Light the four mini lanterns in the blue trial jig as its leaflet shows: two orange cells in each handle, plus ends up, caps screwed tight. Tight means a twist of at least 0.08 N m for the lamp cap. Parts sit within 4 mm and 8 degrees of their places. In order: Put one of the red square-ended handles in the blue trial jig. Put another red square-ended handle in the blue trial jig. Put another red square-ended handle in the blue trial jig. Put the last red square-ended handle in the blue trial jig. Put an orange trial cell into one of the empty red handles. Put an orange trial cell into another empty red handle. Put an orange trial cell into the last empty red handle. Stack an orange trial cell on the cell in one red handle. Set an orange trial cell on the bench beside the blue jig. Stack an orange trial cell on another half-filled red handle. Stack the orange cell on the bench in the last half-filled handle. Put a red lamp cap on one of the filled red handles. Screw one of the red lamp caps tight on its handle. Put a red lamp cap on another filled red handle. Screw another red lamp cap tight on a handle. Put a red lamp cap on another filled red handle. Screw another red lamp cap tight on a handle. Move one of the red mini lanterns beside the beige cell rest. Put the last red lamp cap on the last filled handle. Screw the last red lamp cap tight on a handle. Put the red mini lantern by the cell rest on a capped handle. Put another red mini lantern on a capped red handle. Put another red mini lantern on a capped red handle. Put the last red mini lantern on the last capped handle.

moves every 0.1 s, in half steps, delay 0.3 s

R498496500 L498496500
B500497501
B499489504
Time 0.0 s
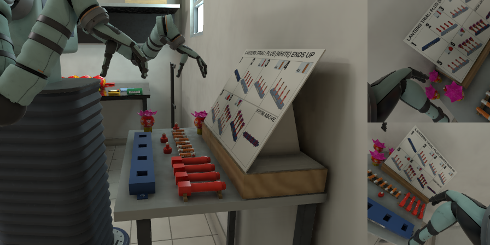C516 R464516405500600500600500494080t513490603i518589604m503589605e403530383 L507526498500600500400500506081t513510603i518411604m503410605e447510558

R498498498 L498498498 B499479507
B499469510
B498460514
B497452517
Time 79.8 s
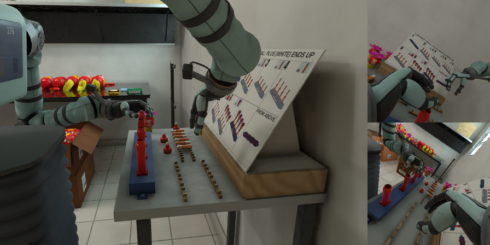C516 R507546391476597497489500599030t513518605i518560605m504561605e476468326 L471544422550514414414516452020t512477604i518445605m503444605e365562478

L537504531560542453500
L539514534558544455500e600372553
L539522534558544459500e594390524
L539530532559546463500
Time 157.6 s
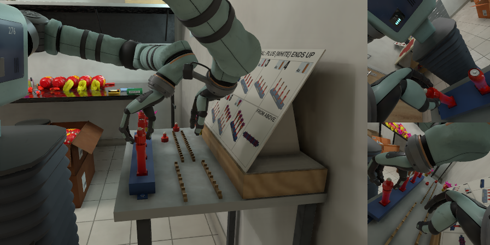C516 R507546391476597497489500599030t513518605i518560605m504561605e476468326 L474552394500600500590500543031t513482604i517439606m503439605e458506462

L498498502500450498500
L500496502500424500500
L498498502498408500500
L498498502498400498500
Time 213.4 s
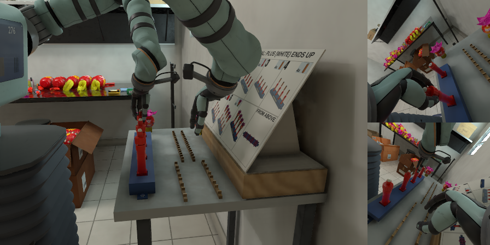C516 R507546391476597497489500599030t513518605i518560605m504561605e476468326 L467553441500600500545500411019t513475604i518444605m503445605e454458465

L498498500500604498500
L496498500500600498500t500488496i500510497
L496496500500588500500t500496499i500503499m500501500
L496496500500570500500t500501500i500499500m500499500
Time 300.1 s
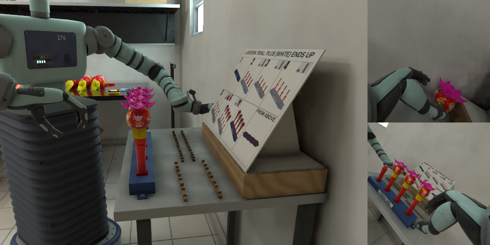C516 R444540370526589537586461534030t513518605i518560605m504561605e358484383 L545568510567525430427500431069t513501605i518421605m504420605e464530582

L498498501
hold
L499498498
L506500489
L514502480
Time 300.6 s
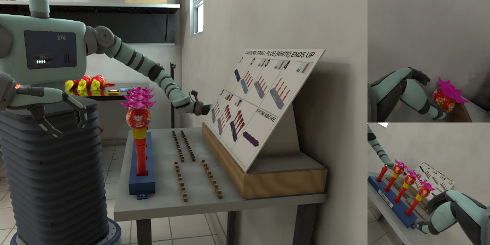C516 R443539370526589537586461534030t513518605i518560605m504561605e358484383 L546569509567525430428500431069t513501605i518421605m504420605e464531580

L519504476498500501500
L519504476
L517504477e511504464
L515504481t500499500i500502500m500503500
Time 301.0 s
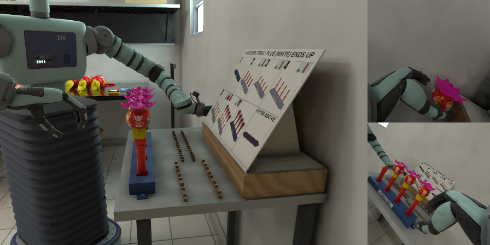C516 R443539370526589537586461534030t513518605i518560605m504561605e358484383 L548569506567525430427500431069t513501605i518421605m504420605e465532577

L511500488t500493500i500508500m500508500
L505498493t500490500i500511500m500511500
L502498499t500490500i500504500m500505500
Lt500497500i500504500m500505500
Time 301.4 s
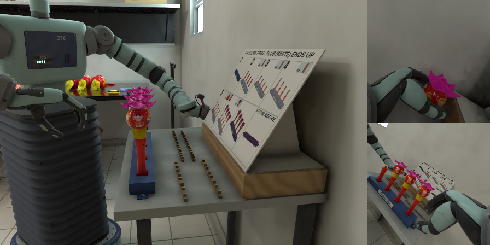C516 R443540370526589537586461534030t513518605i518560605m504561605e358484383 L553571501567525430427500431068t513501605i518421605m504421605e467533570

Lt500499500i500502500m500500499
Lt500496500i500506500m500502500
Lt500491500i499507500m500503500
Lm500503500
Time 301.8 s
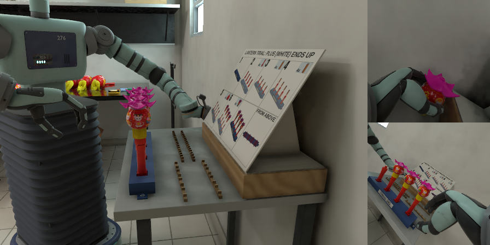C516 R443539370526589537586461534030t513518605i518560605m504561605e358484383 L554572500567525430427500431053t513495605i518428605m504429605e467534569

Lt500489499i499508499m500504499
hold
hold
Lt501489500
L497496500
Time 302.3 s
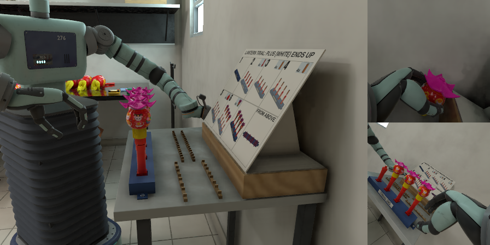C516 R443539370526589537586461534030t513518605i518560605m504561605e358484383 L554571500567525430427500431051t512494605i518430605m504431605e467534569

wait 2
L491488508
L482480516499500498500
L462472520499500496500
L441466517498498491500t501489499i500507500m500504500
L412464508497498487500
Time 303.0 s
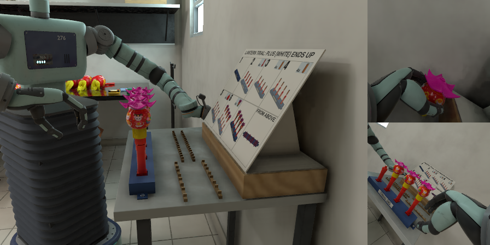C516 R444540370526589537586461534030t513518605i518560605m504561605e358484383 L552570501567525430428499431050t513493605i517431605m503431605e467533572

L388460496496498483500
L381456482495496485500
L380454469496498490500e482526500
L382450459498500491500e483532486
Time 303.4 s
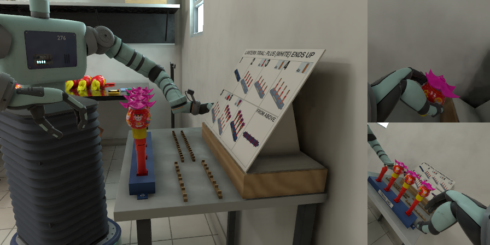C516 R443539370526589537586461534030t513518605i518560605m504561605e358484383 L540564504569520430428503430050t513493605i518431605m503430605e464532579

L387448452e477544470
L392446449e470554457
L392446446500498500500e463562442
L395444443500500503500
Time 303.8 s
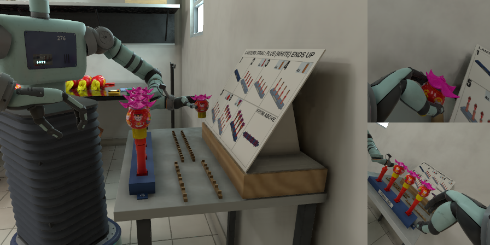C516 R443540370526589537586461534030t513518605i518560605m504561605e358484383 L514554498571514431430507429050t513493604i518431605m503430605e459537582

L398444440500502506500
L401444438501502507500
L404442435504502510500
L412450436503502513500
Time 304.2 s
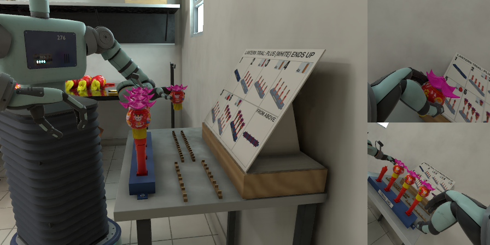C516 R443539370526589537586461534030t513518605i518560605m504561605e358484383 L490543486571515431430506429050t513493604i518431605m503430605e451550570

L425462441502502511500
L450488461501502507500
L474508483501502504500
L490510495
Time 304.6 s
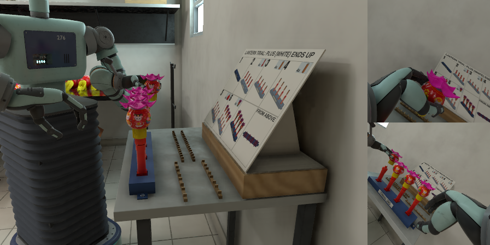C516 R443540370526589537586461534030t513518605i518560605m504561605e358484383 L468531469568524431429501430050t513493604i518431605m503430605e427564540

hold
hold
hold
L500498503496498495500
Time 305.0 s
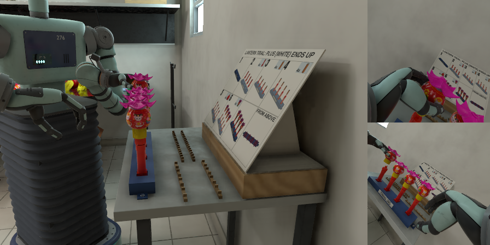C516 R443540370526589537586461534030t513518605i518560605m504561605e358484383 L463532465567526431428500430050t513493604i518431605m503430605e424565538

L500500503493494492500
L500500503493492492500
L500500503492494494500
L501500502492494494500
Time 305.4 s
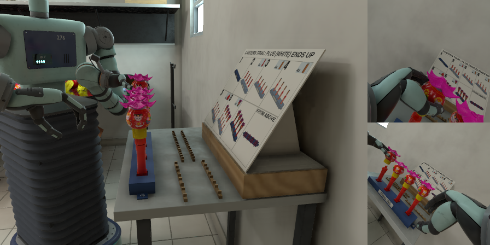C516 R443540370526589537586461534030t513518605i518560605m504561605e358484383 L463532465568525431429500430050t513493604i518431605m503430605e424564538

L501502502495494494500t499489499m501505499
hold
L500498503499498498500
Le511498498
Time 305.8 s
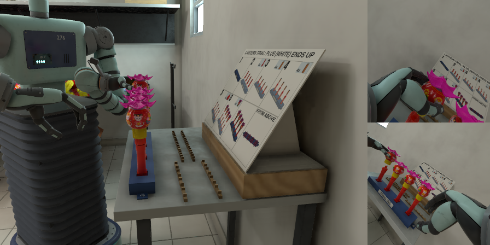C516 R443540370526589537586461534030t513518605i518560605m504561605e358484383 L463533465573517434433500426050t513493604i518431605m503430605e425564538

hold
Lt502489500
hold
hold
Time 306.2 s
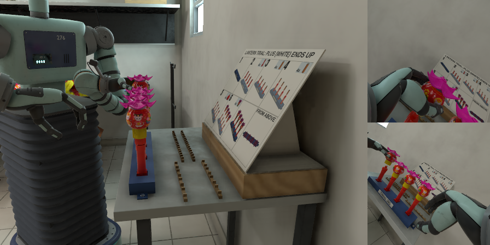C516 R443540370526589537586461534030t513518605i518560605m504561605e358484383 L463533465574515435434500425050t512493604i518431605m504431605e426564538

L500498506
hold
hold
hold
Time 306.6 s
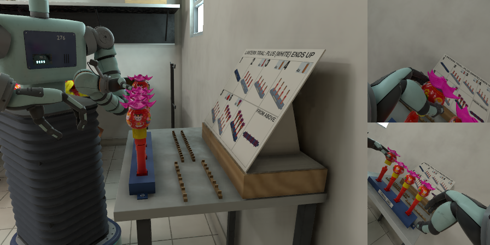C516 R443540370526589537586461534030t513518605i518560605m504561605e358484383 L463533465574515435434500425050t513493605i518431605m504431605e426564538

L498500501499498498500
L498504501499496498500
L500506503499496498500
L500508503
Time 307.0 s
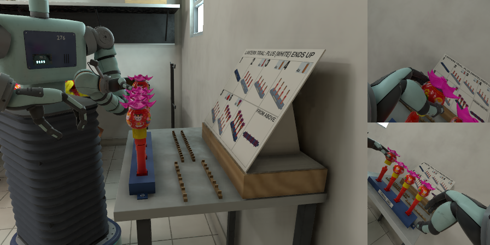C516 R443540370526589537586461534030t513518605i518560605m504561605e358484383 L463533465574515435434500425050t513493605i518431605m504431605e426564538

L500510503
L500510503
L500508503
L500506503
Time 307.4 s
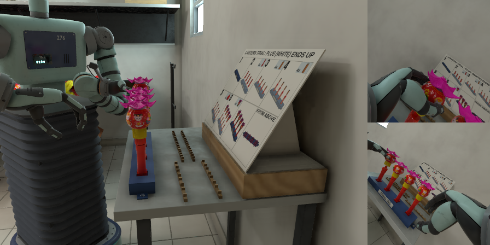C516 R443540370526589537586461534030t513518605i518560605m504561605e358484383 L463535465576513436436500423050t513493605i518431605m504431605e425564538

hold
L500500503
hold
hold
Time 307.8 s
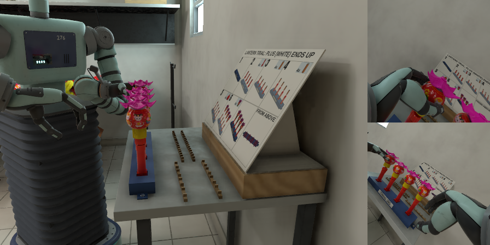C516 R443540370526589537586461534030t513518605i518560605m504561605e358484383 L463538465576514436436500423050t513493605i518431605m504431605e426565539

L498500501499498498500
L497504503499496498500
L497506503499496498500
L498506501
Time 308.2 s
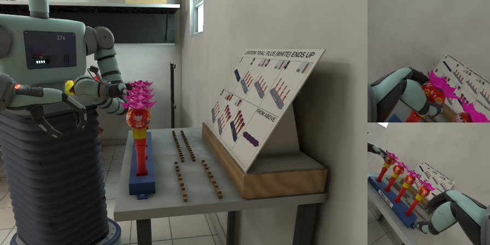C516 R443540370526589537586461534030t513518605i518560605m504561605e358484383 L463538465576513437436500423050t513493605i518431605m504431605e426565539

L500504503499498498500
L500502503t500491500i499505500m500503500
Lt500497500i500502500m500501500
Lt500501500i500499500m500499500
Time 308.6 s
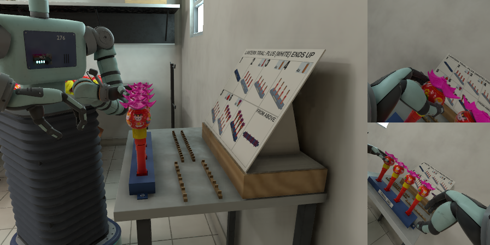C516 R443540370526589537586461534030t513518605i518560605m504561605e358484383 L463540465578512438438501422050t513493605i518431605m504431605e425565539

Lt500501500i500499500m500499500
Lt500502500i500498500m500498500
Lt500502500i500498500m500497500
Lt500506500i500493500m500493500
Lt500510500i500488500m500489500
Lt500507500
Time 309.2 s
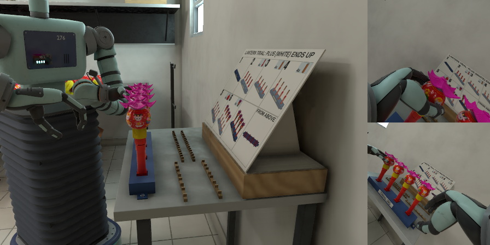C516 R443540370526589537586461534030t513518605i518560605m504561605e358484383 L463540465578512439438501421054t513496605i518429606m504429605e425565539

hold
L498498504
L489496512
L479492521
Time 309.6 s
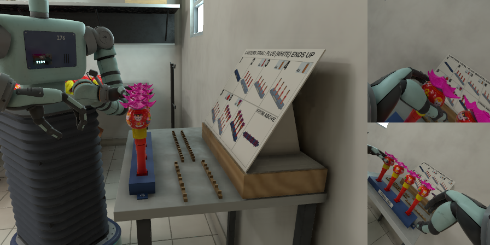C516 R443540370526589537586461534030t513518605i518560605m504561605e358484383 L463540465578512439438501421074t513504605i518417606m504418606e425565539

L462486533500504497500
L453480544499510493500
L465470539496522483500
L480462526493532477500e581482557
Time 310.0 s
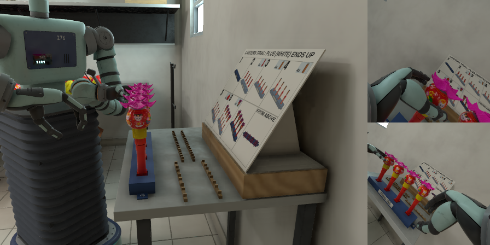C516 R443540370526589537586461534030t513518605i518560605m504561605e358484383 L459539468578512438438501422075t513504605i518417606m504417605e422566541

L482468516498526491500
L478478511504514510500
L481490511506504516500
L489498515505496515500
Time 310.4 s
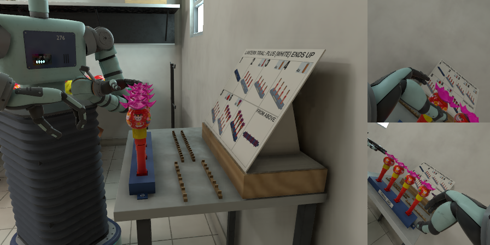C516 R443539370526589537586461534030t513518605i518560605m504561605e358484383 L451532474565503424424506435075t513504605i518417606m504417605e428565553

L495500512
hold
hold
hold
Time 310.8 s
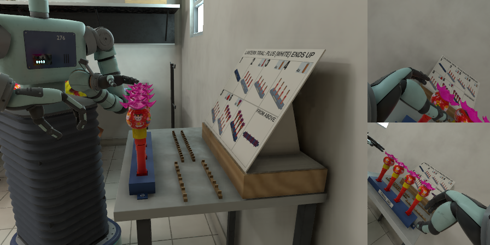C516 R443539370526589537586461534030t513518605i518560605m504561605e358484383 L448532476564512424423501436075t513504605i518417606m504417605e422566553

L507504508503500500500
L513514518504500499500
L522532537503496500500
L529546557502488499500
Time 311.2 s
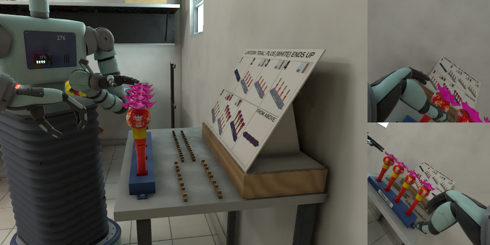C516 R443540370526589537586461534030t513518605i518560605m504561605e358484383 L449532477564512424423501436075t513504605i518417606m504417605e422567553

L527546577500476500500
L522536587497468500500
L514514568496470501500
L509496540497478500500e471504506
